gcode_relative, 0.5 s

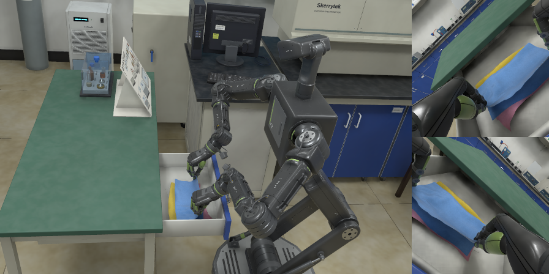R 374 -125 742, 2 1 -100, 99 11 2, 0, tips 14 44 125, 21 51 126, 7 48 126, -10 43 56, -22 42 51. L 381 97 741, 4 -1 -100, -99 12 -4, 0, tips 13 -43 124, 21 -50 126, 5 -47 125, -10 -43 56, -22 -42 51. Base. Camera 617 1334 1918, -15 -82 -55, -99 12 9

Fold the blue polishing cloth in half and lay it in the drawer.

T1 G91 G1 X-2.2 Y0.1 Z-10.1 A0.3 B-3.6 C0.3 S0.4
T2 G91 G1 X-1.2 Y0.8 Z-10.8 A-0.6 B-4.0 C0.0 S0.0
